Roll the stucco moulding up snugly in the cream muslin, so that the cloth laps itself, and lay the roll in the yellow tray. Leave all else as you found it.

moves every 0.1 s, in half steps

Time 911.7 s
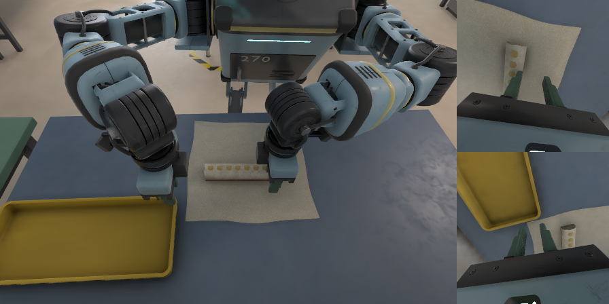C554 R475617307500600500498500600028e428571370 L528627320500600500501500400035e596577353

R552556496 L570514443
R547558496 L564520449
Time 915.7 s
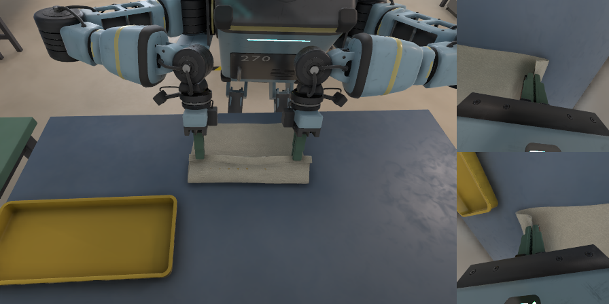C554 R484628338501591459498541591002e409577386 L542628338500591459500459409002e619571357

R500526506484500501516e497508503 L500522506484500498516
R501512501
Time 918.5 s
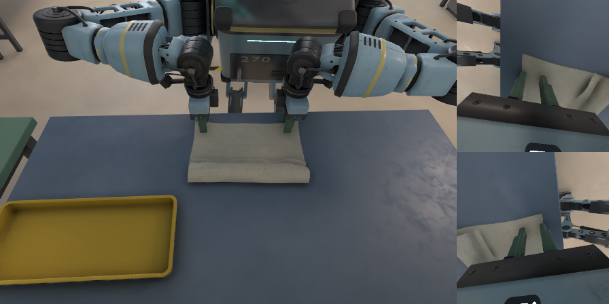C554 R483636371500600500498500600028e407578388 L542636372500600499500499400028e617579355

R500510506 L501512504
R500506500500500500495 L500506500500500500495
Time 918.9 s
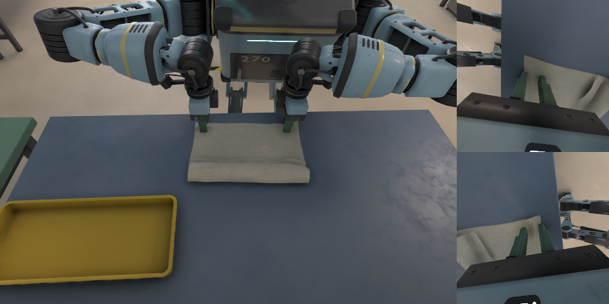C554 R483637372500600500498500600023e407578387 L542637372500600500500500400023e617579355

R500506489500500500490 L500506489
R500506486500500500491 L500506486500500500494
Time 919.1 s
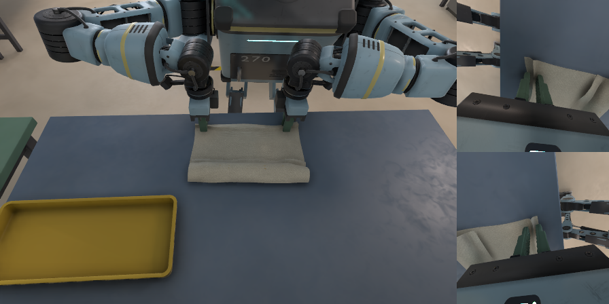C554 R483637371500600500498500600014e408578387 L542637372500600500500500400013e618579355

R499506487500500500494 L502506487
R500506492 L502506490500500500495
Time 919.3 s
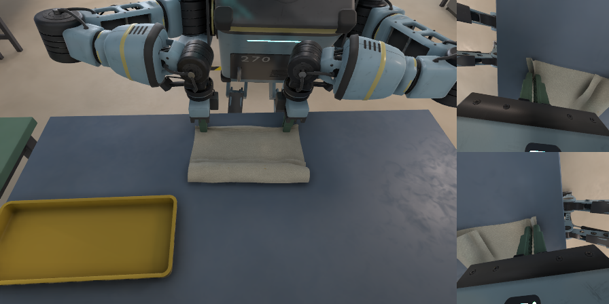C554 R483637370500600500498500600006e408578387 L542637370500600500500500400005e618580355

R500506494500500500495
hold
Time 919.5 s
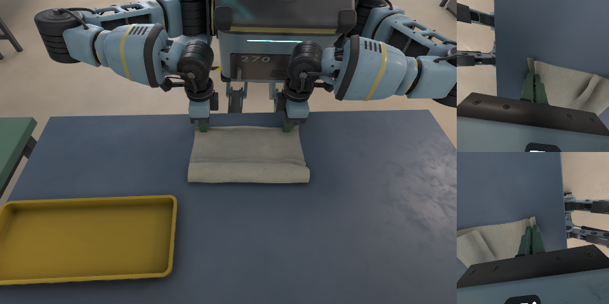C554 R483637369500600500499500600002e408578387 L542637370500600500500500400002e618580355

hold
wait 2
R499498496 L500498494
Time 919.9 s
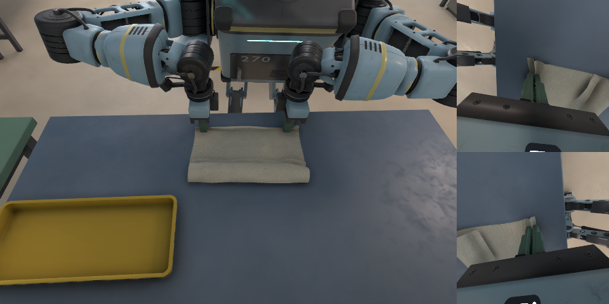C554 R483637369500600500499500600002e408578387 L542637370500600500500500400002e618580355

R499488493 L500486492
R500464486 L500462486501500499500
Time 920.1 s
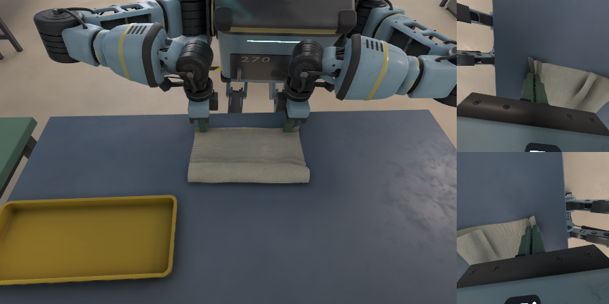C554 R483636368500600500498500600002e408578387 L542635369500600500500500400002e618579355

R502440482503498500500 L500440480503500500500
R502424470506498500500e513462496 L500424469506500500500e504464507
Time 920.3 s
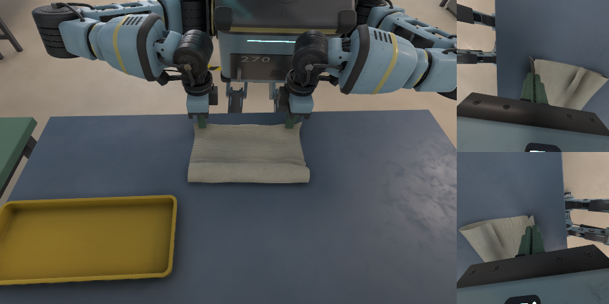C554 R483630366500600501498499600002e409575387 L542630367500600501500501400002e619576356

R501420458507500502500e519460490 L501420458507500499500e503460509
R501426443508500500500e523470483 L501426443508500500500
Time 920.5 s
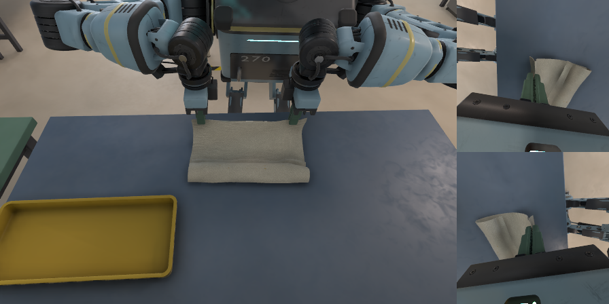C554 R483619360500600504498496600002e411571386 L542619361500600504500504400002e619572357

R502436434508500500500e531476475 L501436435508500500500
R501448424508500500500e536480471 L501446424508500500500
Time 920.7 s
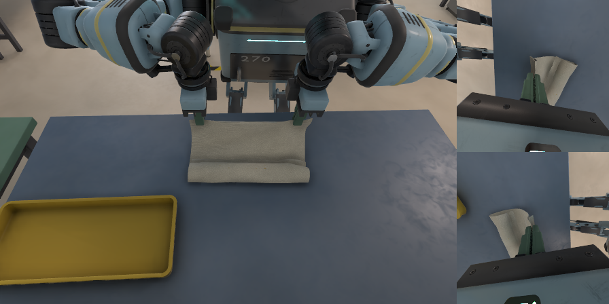C554 R484612353500600508498492600002e414568383 L542612353500600508500508400002e619570357

R501458418508500500500e540486467 L500458417507500499500
R501474412508500500500e544494462 L500472411507500499500
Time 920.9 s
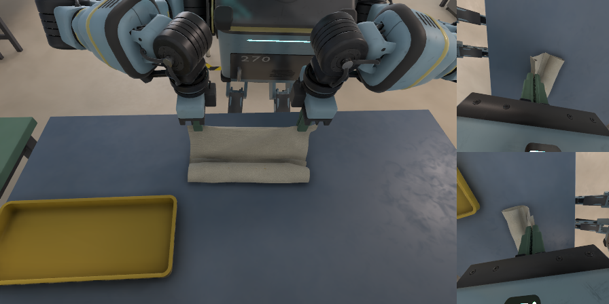C554 R484608343500599512498488599002e418567380 L542608344500599511500511401002e616569357

R501490409508500500500e550498460 L501488409508500500500
R501508407508500500500e554504458 L503510408510500502500e463504491
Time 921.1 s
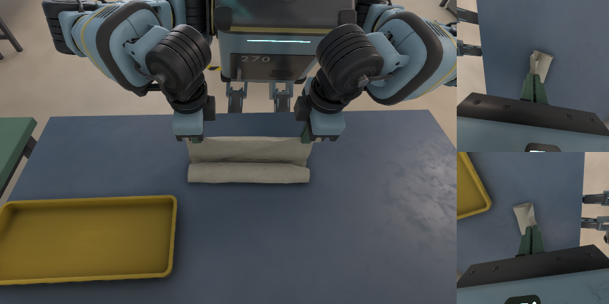C554 R484607334500599516498484599002e424566375 L542607334500599516500516401002e612569356

R501526412510500502500 L503528411510500499500e453502492
R500544419510500502500 L501544418510498499500e453514492
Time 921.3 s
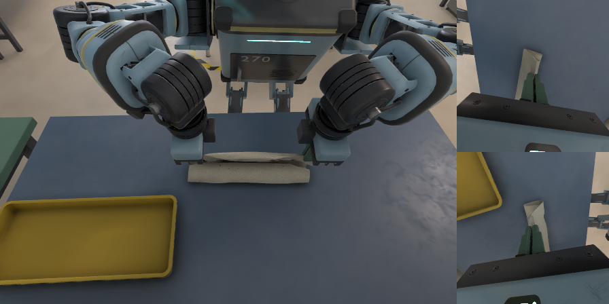C554 R484611324500598520498480598002e430567370 L543610324500598520500520402002e608569355

R500560431510500502500 L500558431510498499500
R501572446510500502500 L499572445511500500500
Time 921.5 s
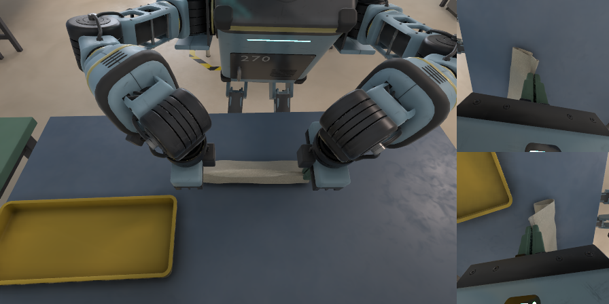C554 R484617317500597524498476597002e436571366 L542617317500597525501525403002e602572354

R499580462513500502500 L501578460511500500500
R499572479511500500500 L502572479511500500500
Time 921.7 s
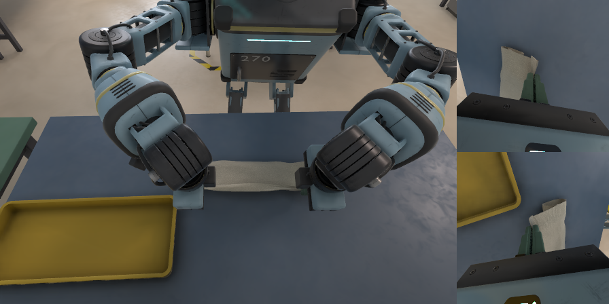C554 R484624314500596528498472596002e441576363 L542623314500596528500528404002e597578353

R499560493510500502500 L500560494510500499500
R500540500507500502500 L500542500507500499500
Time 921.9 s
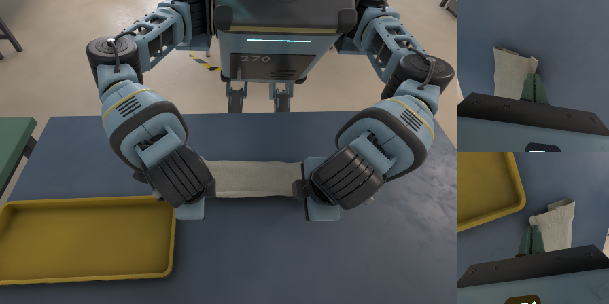C554 R484632313499594533498467594002e443580361 L542631313500594533500533406002e595582352

R501526501506500500516 L501526501503500500516
R501512501 L500514503
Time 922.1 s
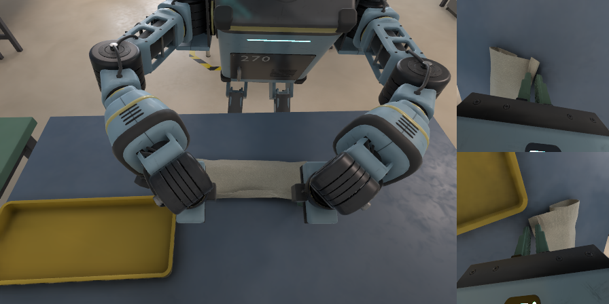C554 R484634313499594534498466594017e444582361 L543634314500594534500534406017e594584352

L499504501
hold
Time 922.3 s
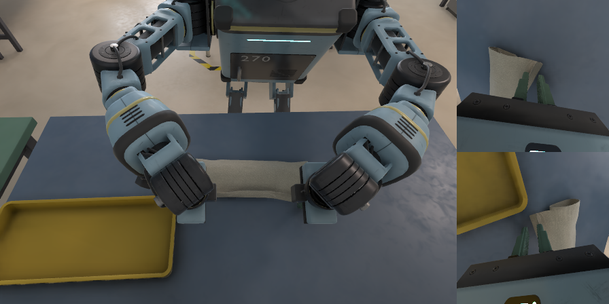C554 R484634314499594534498466594018e444582361 L543634314500594533500533406018e595585352

hold
hold
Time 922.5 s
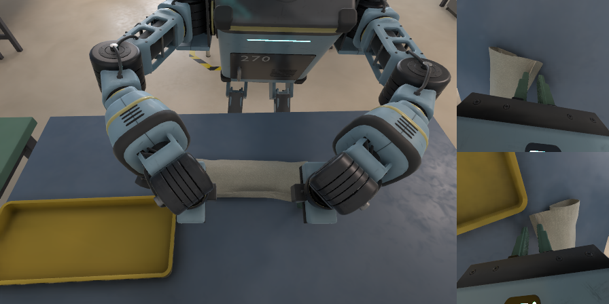C554 R484634314499594534498466594018e444582361 L542634314500594533500533406018e595585352

hold
hold
R499490496494500500506 L501490496497500500506
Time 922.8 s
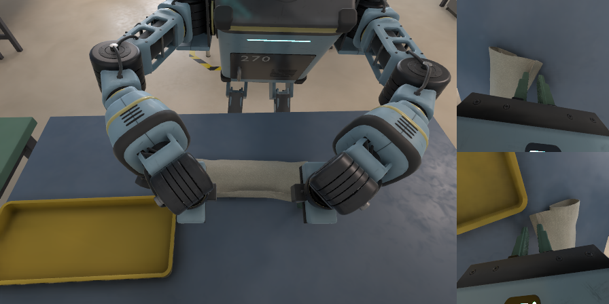C554 R484634313499594534498466594018e444582361 L542634313500594533500533406018e595585352

R502478493489500500517e489476508 L504478493489500500523
R513468499483500500500 L521464499483500500500
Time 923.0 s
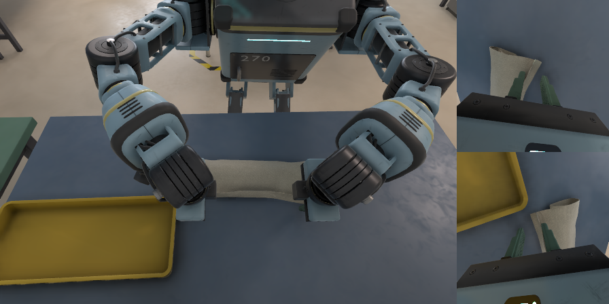C554 R485632313499595530498470595035e443580361 L543631313500595530500530405032e596583352

R527462507480500500511 L542454506480500500528e578460508
R541468522483500500500 L563454519480500500500e599458515
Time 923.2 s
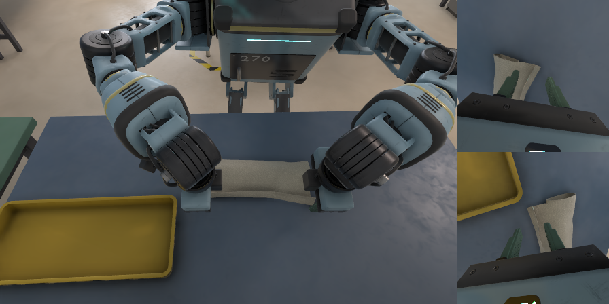C554 R488627314499598521498479598046e441577362 L549625314500598520500520402060e604579353

R550476535486500500513 L579456532483500500526
R563486545483502500500 L586456537483500500500
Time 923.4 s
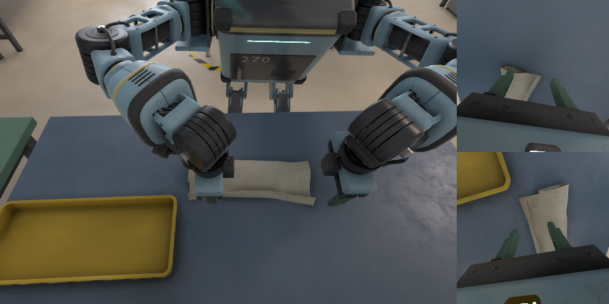C554 R493625317499598517498483598059e439575363 L555622317500599515500515401075e616575355

R571496550483500500513e499484504 L586456537483500500527
R574502553483500500500e507480502 L584456538486500500500
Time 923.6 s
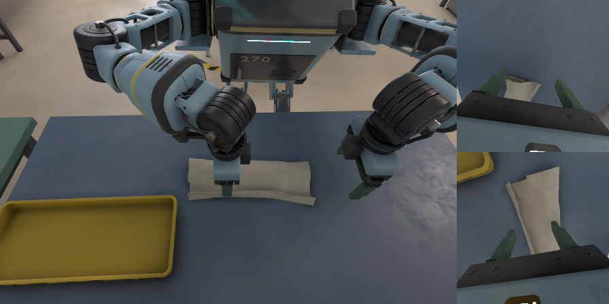C554 R502624324499600509498491600072e439573364 L567616322500600507501507400101e628572360

R571506553484500498506e514484497 L580458536486500500515
R557506542487500498500 L563470528489500500500
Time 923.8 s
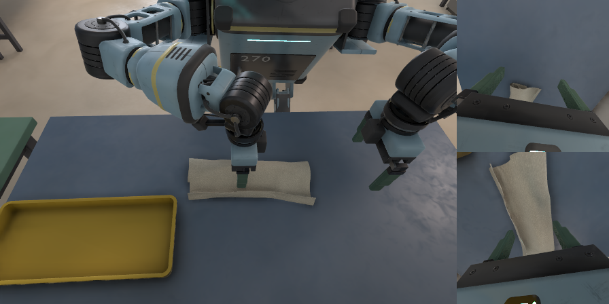C554 R508625328500600504498496600078e440571364 L574612325500600503501503400110e638570365

R536502526492500500500 L541480516494500500500
R517502512 L518490507
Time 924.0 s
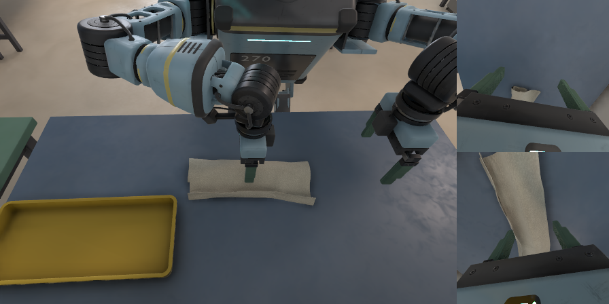C554 R513625332499600500498500600078e442570363 L579610327500600500501500400110e643569368

R506502503
R500500500
hold
